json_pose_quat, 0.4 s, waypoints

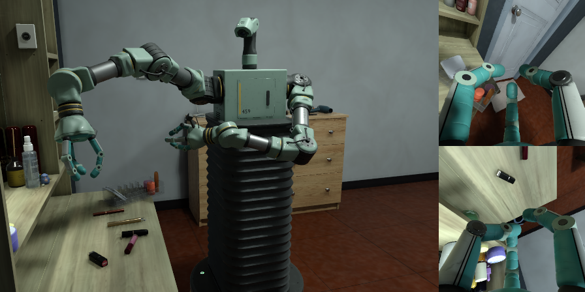R 538 -642 227, 33 12 -94, 76 56 34, 22, tips 0 6 133, 23 13 146, -22 13 147. L 136 -357 227, -64 -76 -14, -49 26 83, 25, tips 0 21 147, 18 -10 147, -18 -10 147. Camera 1462 -541 488, -94 26 -21, 27 96 -1
{"right": {"position": [0.538, -0.642, 0.227], "rotation": [0.123, 0.452, 0.874, 0.132], "gripper": 0.022, "thumb": [0.000, 0.006, 0.133], "index": [0.023, 0.013, 0.146], "middle": [-0.022, 0.013, 0.147]}, "left": {"position": [0.136, -0.357, 0.227], "rotation": [0.656, 0.607, -0.446, -0.041], "gripper": 0.025, "thumb": [0.000, 0.021, 0.147], "index": [0.018, -0.010, 0.147], "middle": [-0.018, -0.010, 0.147]}}

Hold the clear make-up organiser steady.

{"right": {"rotation": [0.122, 0.452, 0.874, 0.133], "gripper": 0.040, "thumb": [0.000, 0.028, 0.106], "index": [0.024, 0.014, 0.146], "middle": [-0.024, 0.014, 0.147]}}
